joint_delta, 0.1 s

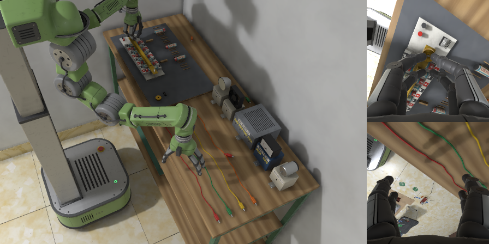R joints 52 -13 62 69 115 149 116, 329 -540 92, 1 -11 -99, 63 -77 9, 126, tips 18 -74 147, 18 74 147, -18 74 147, -18 -74 147. L joints 11 -25 86 46 129 135 -35, 465 277 72, 0 1 -100, 89 46 0, 6, tips 18 12 147, 18 -10 146, -18 -11 147, -18 11 146. Torso joints 739. Base. Camera -50 -1109 1206, 33 52 -78, 88 -47 6

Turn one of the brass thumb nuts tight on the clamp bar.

R498500505497496504498500 L503470500525514489181503t499497499i500494504m500500500r500500500 T498 B500500500
